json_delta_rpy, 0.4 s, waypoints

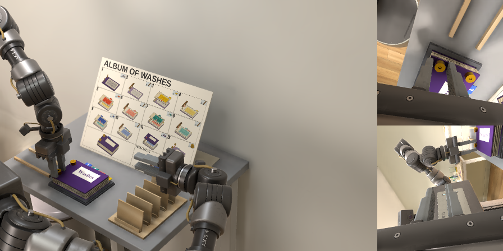R 443 -202 212, -28 96 0, 0 0 -100, 20. L 378 115 50, 0 0 -100, 94 34 0, 26. Camera -325 -1206 1136, 57 61 -54, 72 -69 -2

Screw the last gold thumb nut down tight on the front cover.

{"right": {"position": {"x": 0.1, "y": 0.1, "z": 0.1}}, "left": {"position": {"x": 0.1, "y": -0.5, "z": -0.1}, "rotation": {"roll": -0.1, "pitch": 0.1, "yaw": 30.6}, "grip": 0.00}}
